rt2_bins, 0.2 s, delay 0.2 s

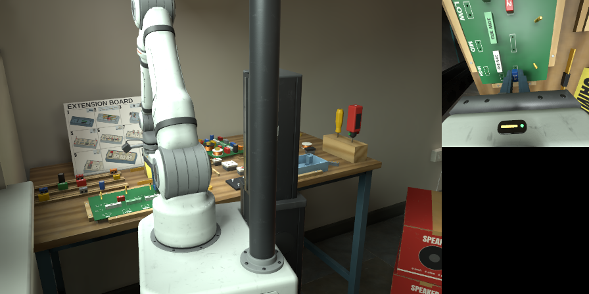R 105 -387 43, 0 1 -100, 22 -98 -1, 11. Base. Camera 142 766 544, -21 -93 -31, -97 23 -2

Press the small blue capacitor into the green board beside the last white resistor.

0 128 127 125 128 128 128 255 128 128 128
